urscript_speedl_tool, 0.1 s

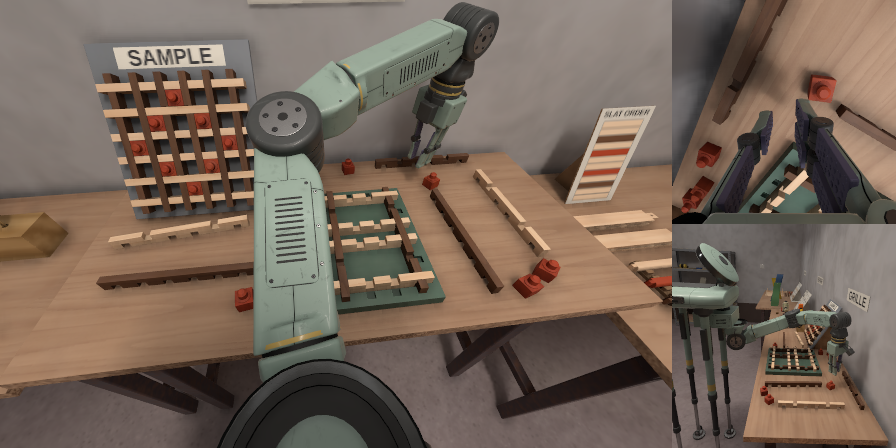R 202 336 544, -8 99 7, 62 10 -78, 23. Base. Head -7 47. Camera 416, 0 73 68, 100 0 0

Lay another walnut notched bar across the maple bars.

speedl(in_tool([0.273, -0.013, 0.003, 0.11, 0.18, 1.05]), a=5)
rq_move(205)
set_base([0.000, 0.000, 0.00])
set_head([0.00, 0.00])
